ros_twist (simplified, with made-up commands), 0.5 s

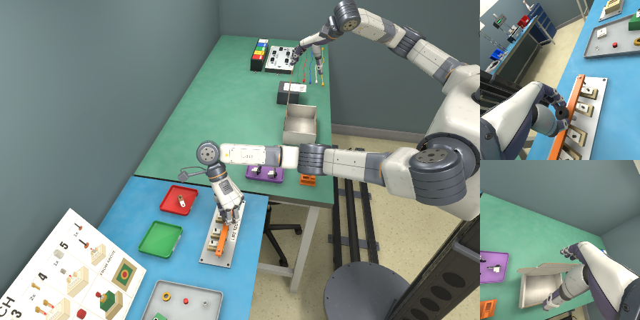R 599 -126 374, 0 0 -100, 100 0 0, 96, tips 15 -12 123, 21 106 124, 4 106 125, -13 107 122, -28 104 102. L 516 408 77, 0 -1 -100, 98 -21 0, 23, tips 15 -27 124, 25 -64 125, 6 -66 126, -10 -43 56, -22 -42 51. Camera 81 846 886, 48 -56 -67, -76 -66 0

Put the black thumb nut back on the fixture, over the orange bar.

right_twist: {linear: {x: 0.000, y: 0.000, z: 0.000}, angular: {x: 0.00, y: 0.00, z: 0.00}}
right_gripper: {position: 0.096}
right_thumb: {thumb_x: 0.000, thumb_y: 0.000, thumb_z: 0.000}
right_index: {index_x: 0.000, index_y: 0.000, index_z: 0.000}
right_middle: {middle_x: 0.000, middle_y: 0.000, middle_z: 0.000}
right_ring: {ring_x: 0.000, ring_y: 0.000, ring_z: 0.000}
right_little: {little_x: 0.000, little_y: 0.000, little_z: 0.000}
left_twist: {linear: {x: 0.000, y: -0.002, z: -0.006}, angular: {x: 0.00, y: 0.00, z: 0.00}}
left_gripper: {position: 0.008}
left_thumb: {thumb_x: -0.002, thumb_y: -0.001, thumb_z: -0.001}
left_index: {index_x: 0.000, index_y: 0.000, index_z: 0.000}
left_middle: {middle_x: 0.000, middle_y: 0.002, middle_z: -0.001}
left_ring: {ring_x: 0.000, ring_y: 0.000, ring_z: 0.000}
left_little: {little_x: 0.000, little_y: 0.000, little_z: 0.000}
